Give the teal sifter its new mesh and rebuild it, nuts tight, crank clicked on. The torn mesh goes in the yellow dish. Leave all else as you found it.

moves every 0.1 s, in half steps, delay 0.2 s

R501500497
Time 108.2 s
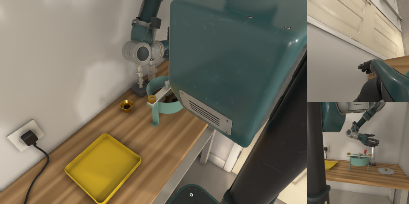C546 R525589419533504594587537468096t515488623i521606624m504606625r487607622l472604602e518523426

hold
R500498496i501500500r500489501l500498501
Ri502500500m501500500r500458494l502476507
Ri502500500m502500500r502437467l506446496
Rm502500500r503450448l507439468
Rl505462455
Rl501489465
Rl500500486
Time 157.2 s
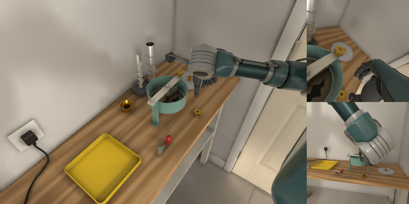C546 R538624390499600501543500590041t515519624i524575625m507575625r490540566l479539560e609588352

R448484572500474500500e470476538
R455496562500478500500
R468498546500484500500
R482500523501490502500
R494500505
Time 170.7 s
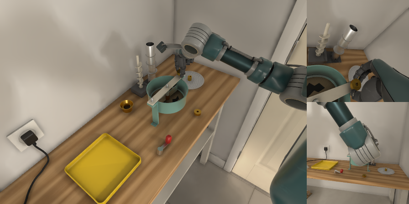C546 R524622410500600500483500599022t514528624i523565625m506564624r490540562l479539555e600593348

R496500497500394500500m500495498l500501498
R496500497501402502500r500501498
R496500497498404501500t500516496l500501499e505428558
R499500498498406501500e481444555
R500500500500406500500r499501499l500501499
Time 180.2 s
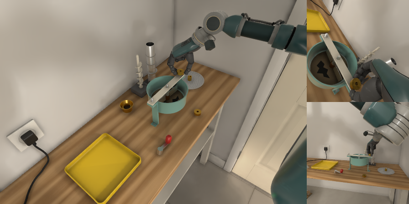C546 R523621411500600500403500526028t516525625i524568625m506567625r490542556l478541551e615575362

R499498498502616499500t499500500i500501500m500501500r500500503l500500501
R498498496503620501500i500501500r500499502l500500501
R500498496502620499500t499503500i500497500m500497500r500499508l501498508
R500498496502620499500t499505500r500499507e376536474
R499498494502602499500t500501500i500496500m500496500
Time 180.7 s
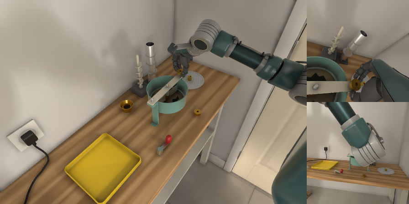C546 R524622411499600500474500597029t516525624i524568625m506568625r490541559l478541553e601594347

R497496495502556499500t502502500i500501500m500501500
Rt503508498i499498499m500499499r500500499l500500499
Rt502514496i499495498m500496498r500500497l500500497
Rt501510498i499496499m500497499l501500497
R499498498499484498500t501510497m500497499r500500497
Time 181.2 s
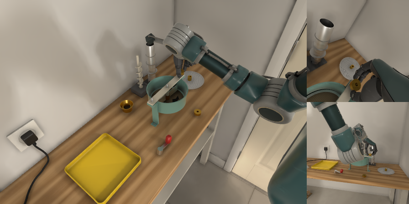C546 R524622410499600500542500591025t514526624i524566625m506565625r490540566l479539560e580599342

R499498498499440498500t501512497i499495499m500496499r500500497l501501498
R500498500500404500500t501511497i500495499l500500498e605480520
R502498499500392500500t501512497i500495499r500500497l500500498
R500498500500390500500t500514497i500494499m500496499r500500497l500500498
R497500499500390500500t499515496m500495498l500501498
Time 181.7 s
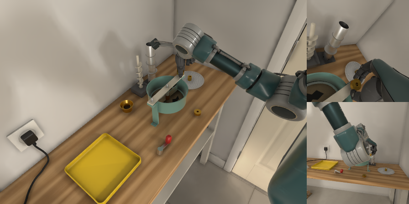C546 R524622410500600500504500600023t515527624i523565625m506564624r490540561l479540556e592597344

R497500499500392500500i499494498r500501497l500501498
R497500499500396500500l500501498
R497500499498400501500
R499500498498402501500m500496499r499501499l500501499e506436555
R499500498499402503500e487442557
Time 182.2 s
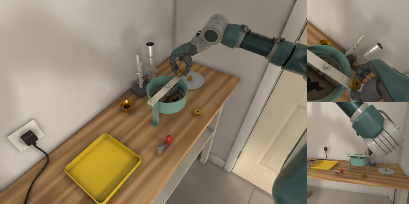C546 R523621411501600501417500555022t516527624i524564625m506564624r490541557l479541552e614581357

R499500498500400500500
R499500498500394500500t499514496r500502499
R497500495497390499500
R499498494499388498500
R499498494499388498500
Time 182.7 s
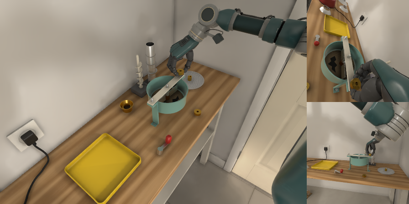C546 R523621411500600501407500464021t515528624i524566625m506564624r490542556l478542551e606570370

R501498493499392498500
R501492493499426498500
R501486493499470498500
R502478495t501511497
R502470495t500507498i499495499m500497498
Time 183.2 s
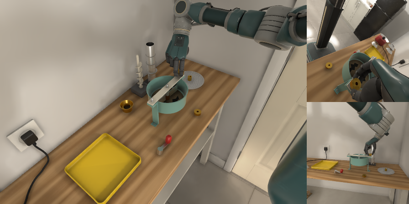C546 R522621410498600500473499404022t514529624i524566625m506564625r490543556l478542551e582565377

R500476496t501508498
Rm500497499
Rt501509498
Rt501511498i499494499m500496499
R502498495t502513497i499492498m500494498
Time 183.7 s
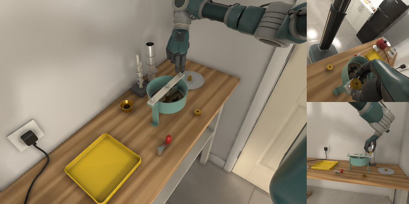C546 R522616410499600500475499403022t514528624i524566625m506565624r490543556l478542551e582564378

R519498497500514500500
R542498498500534500500t502514497i499491498m500493498
R564500501500552500500e597500488
R577500501500564500500e615496478
R581500500499568503500
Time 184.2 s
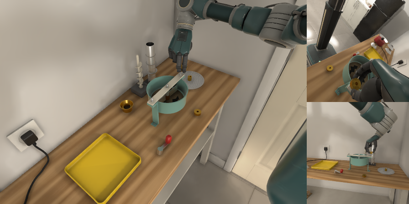C546 R526616410499600500464499407021t514528624i524565625m506564624r490543556l478542551e589565377

R580504501499568503500
R575516501500568500500
R569532502500568500500
R557550502501568502500
R545562499501568502500
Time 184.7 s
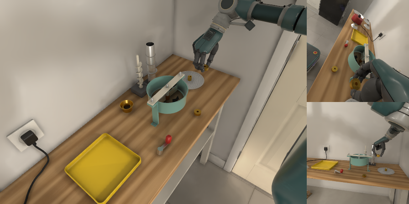C546 R548618411499600500416499446021t514528624i524565625m506564625r490543556l478542551e621561368

R532570497501568502500
R523576497501568502500e531500473
R517580498500568500500e517508480
R510580497500568500500
R504574495501564502500
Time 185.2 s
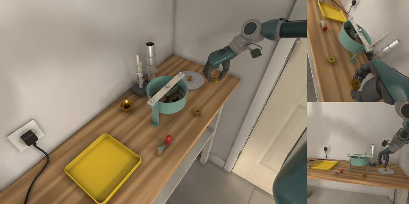C546 R559635412498600499400498509021t514528625i524565625m506564625r490543556l478542551e637557359

R499566494503556501500t501512497i499493498m500495498
R497550495503534501500t500505499i499497499m500498499
R495534496503514501500t500499500i500501500m500501500
R498518496t500499500i500501500m500501500
R498506496t500499500i500502500m500502500
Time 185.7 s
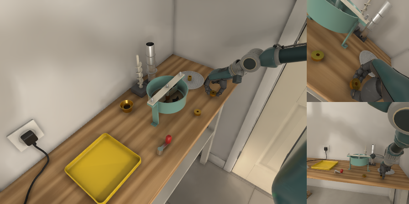C546 R561654412498600499418498558022t514528625i524565625m506564625r490543556l478542551e636564354

Rt500498500i500502500m500502500
Rt500495500i500504500m500505500
Rt500491500i500506500m500507500r500499502l500500503
Rr500498506l501498505
Rt501492500r500498504l500499503
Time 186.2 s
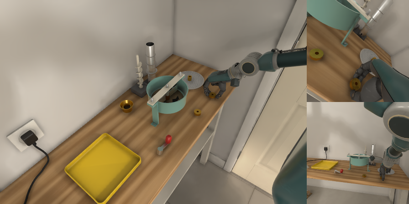C546 R561656412497600500420498559027t515526624i524569626m506567625r490543556l478542551e635567353

R500500496t501494500m500502501r500498506l501498504
R500488496r500499505
R500468496t500501500i499499500m499500500r500499505l501499504
R497436495t500504500m500499500r500500502l500500502
R495414494r500500501
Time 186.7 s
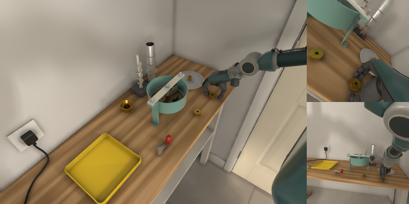C546 R561656413498600500419498559043t515516624i524573626m507574626r490540564l479539557e636566353

R486402491
R478400489497502499500
R467404484
R456410480
R441422474500500500500
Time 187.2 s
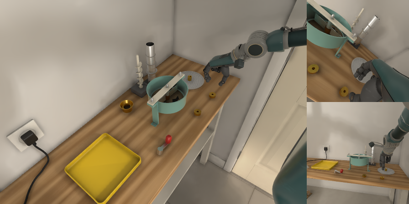C546 R558633412498600500420498560038t515520624i523573626m507573626r490540566l479539559e642551356

R427438468502502499500
R415460463
R406476463
R404490462
R403498460500502500500
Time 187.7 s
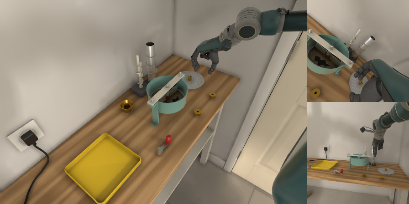C546 R541615405499600501421499561038t515520624i523573626m507573626r490540566l479539559e637555359

R403502460
R408504462
R428510470
R452514478
R477508487
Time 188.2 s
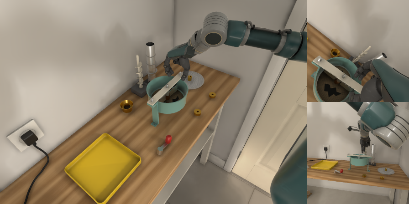C546 R515614395499600500421499562038t515520624i523573626m507573626r490540566l479539559e615577361

hold
hold
hold
hold
R499502498i500499500m500499500
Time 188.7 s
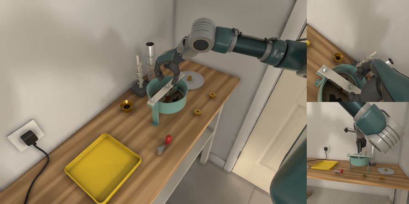C546 R509616392499600500421499562038t515520624i523573626m507573626r490540566l479539559e609581360

R499512498502502499500t500501500
R499526498502504499500t500505499i500497499m500497499r500500499l500500499
R499538498t500502500i500497500m500497500r500500501l501500500
R499546498t499506500i500493500m500492500r500500501l500500501
R501530497t499510500i500490500m500490500r500500501l500500501
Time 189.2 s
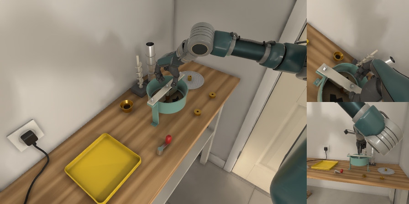C546 R509620393499600501422499563033t516523624i523570625m506571625r490540565l478539559e609582359

R501510497t500504499i500499499m500498499r500500499
Rt500499500i500499500m500499500r500500499
Rt501504499i500498499m500497499
R498496496t501509498i500494499m499494498r500500498l501500497
R498482496t501514496i499492498m499492497r500500497
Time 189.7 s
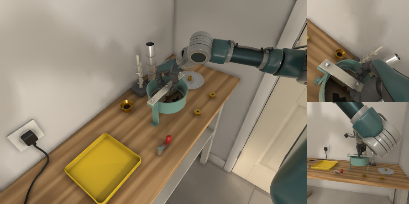C546 R509626393499600501422499563023t515527624i523565625m507565625r490540566l478539560e609584357

R498468496r500500497
R501462497t501513497m500494498r500500497l501500497
R504462495r500500497
R523470484r500500497l500500498
R545480470r500500497l500500498
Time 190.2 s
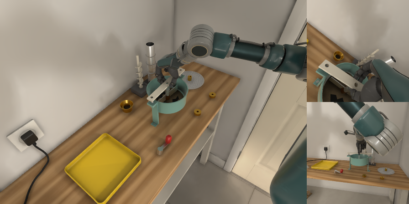C546 R509619393499600501422499563020t515528624i523563625m506563625r490540562l479539556e608582358

R571488463e577460492
R590492465499502498500r500501498l500501498
R599498482
R597506504
R586522527r499501499l500501499
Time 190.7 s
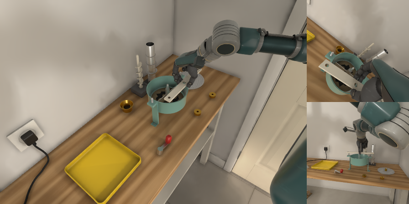C546 R526615386500600501423499564020t515528624i523563625m506563625r490540558l479540553e624574357

R573540541
R555562546
R541578544500502500500r500501499l500501499
R527590531
R517592520
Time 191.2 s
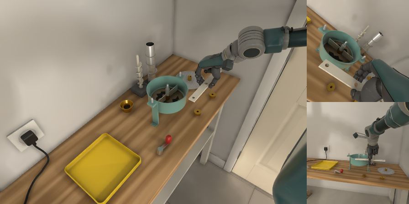C546 R546626396500600501423499564020t515528624i523563625m506563625r490541557l478541552e641556355

R509582509
R504566503
R502538499
hold
hold
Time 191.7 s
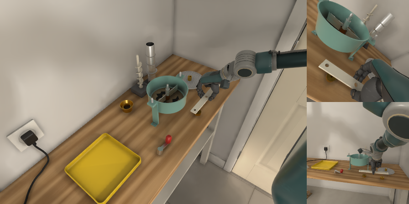C546 R550648400500600500424500565020t515528624i523563625m506563625r490542556l478542551e637567351

hold
R500510496
R500524496498500501500
R500526496
R499520498t500510498i500495499m500496499r500501500
R499512498t500503500i500498500m500498500
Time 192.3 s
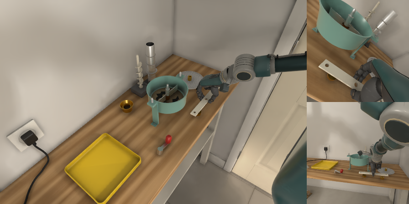C546 R550651400499600500424500565020t515528624i523563625m506563625r490542556l478542551e636569350

R499506498t500499500i500501500m500501500r500499500
Rt500499500r500499500
Rt500499500i500502500m500502500
Rt500498500i500503500m500503500
Rt500495500i500506500m500507500r500500501l500499501
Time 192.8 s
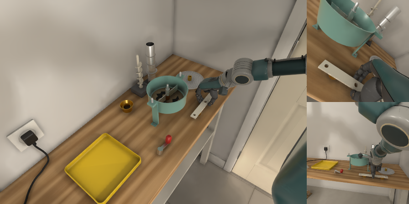C546 R550655400499600500424500565023t514526624i524564625m506564625r490542556l478542551e635571349

R500498496i500506500r500498503
Rt501497500r500499506l501498505
R500488496i500502500r500499504l501499503
R499474498t501503500i500499500m500499500r500500507l501499507
R499446498494504505500t500504500i500499500
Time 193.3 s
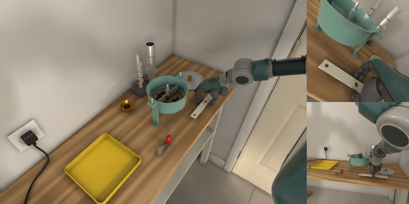C546 R550655400499600499424500565035t515522624i524571625m506571625r490540561l478540554e635571349

R499418498487510514500t500508499i500497500m500497499r500500502l500500503
R495400498481516519500t500502500m500497500r500500501l500500501
R485394497479518520500t500504500m500498500
R467396492479518520500t500498500
R451406487480516522500
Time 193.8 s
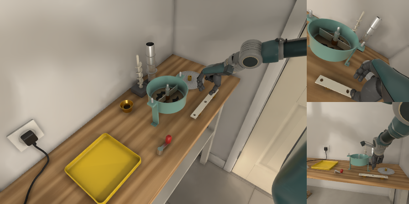C546 R549635400488599490430499571026t515527624i524568625m506568625r490540566l479539559e640560353

R430428482482516521500
R413454480482518523500
R400478477483518524500
R395494476485516524500
R407500476486514521500
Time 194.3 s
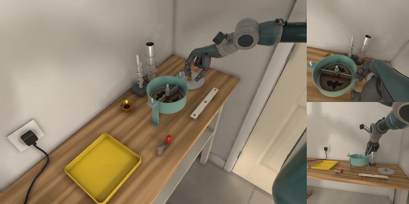C546 R530615396465591476443499582027t515526624i524568625m506568625r490540566l479539559e638559355

R429500481490512516500
R459498485495508512500
R485498492
hold
hold
